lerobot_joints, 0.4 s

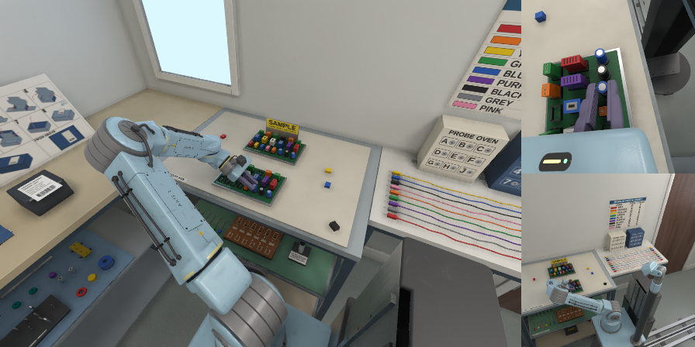R joints 11 58 -54 105 -27 79 -81, 257 -368 52, -83 -1 -55, -1 100 0, 14. Torso joints 483. Base. Head -63 43. Camera -22 111 626, 33 -65 -68, -89 -45 0
{"j1.pos": 11.0, "j2.pos": 57.5, "j3.pos": -53.6, "j4.pos": 104.5, "j5.pos": -27.3, "j6.pos": 78.9, "j7.pos": -80.6, "grip.pos": 20, "t1.pos": 483.0, "forward.pos": 0.0, "left.pos": 0.0, "turn_left.pos": 0.0, "pan.pos": -62.9, "tilt.pos": 43.0}

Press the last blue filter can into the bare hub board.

{"j1.pos": 10.7, "j2.pos": 57.9, "j3.pos": -53.6, "j4.pos": 104.6, "j5.pos": -27.1, "j6.pos": 78.5, "j7.pos": -79.8, "grip.pos": 0, "t1.pos": 483.0, "forward.pos": 0.0, "left.pos": 0.0, "turn_left.pos": 0.0, "pan.pos": -62.9, "tilt.pos": 43.0}
